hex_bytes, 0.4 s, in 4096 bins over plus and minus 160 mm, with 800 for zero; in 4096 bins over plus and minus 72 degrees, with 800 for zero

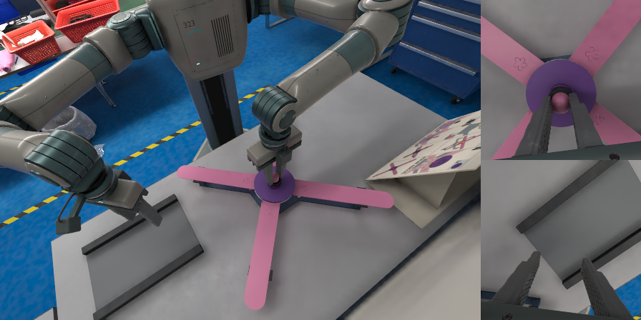R -303 503 197, 0 100 0, -98 0 22, 64. L 30 563 327, 0 100 0, 84 0 55, 27. Base. Camera 680, -10 82 57, 99 12 0

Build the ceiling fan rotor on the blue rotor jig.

7FC8027FD80080080080680A80F823800800800B24800800800
